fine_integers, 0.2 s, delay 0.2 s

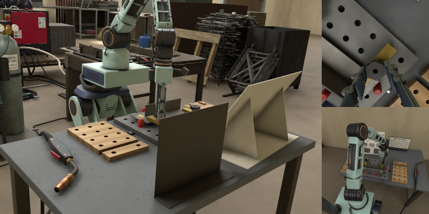R 495 -117 86, 0 0 -100, 82 -57 0, 40. Base. Camera 1360 -931 488, -69 65 -31, 67 74 7
49516,-11749,8565,-27828,-14574,-73,3999,0,0,0

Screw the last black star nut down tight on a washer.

49645,-11702,8560,-31401,-1414,-80,142,22,-21,0
